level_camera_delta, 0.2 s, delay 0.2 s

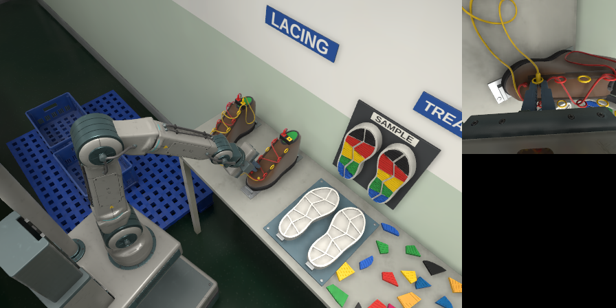R 81 944 668, 53 80 29, 65 -60 46, 7. Camera 1034, 0 79 61, 100 0 0

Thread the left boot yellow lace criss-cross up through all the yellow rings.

R505498492500500501493
